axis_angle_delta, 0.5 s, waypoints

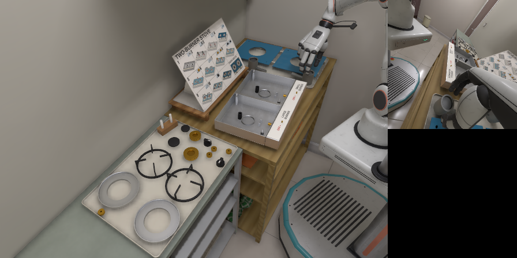R 512 -164 100, 0 1 -100, -8 100 1, 66, tips 21 23 176, 34 110 178, 9 110 178, -14 57 94, -31 56 85. Base. Camera -181 983 942, 61 -36 -71, -58 -81 -8

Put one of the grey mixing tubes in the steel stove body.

position: 0.2 0.6 -3.3; gripper: 6.6; thumb: 0.0 0.0 0.0; index: 0.0 -0.1 0.0; middle: 0.0 -0.1 0.0; ring: 0.0 0.0 0.0; little: 0.0 0.0 0.0
base: 0.0 0.0 0.0
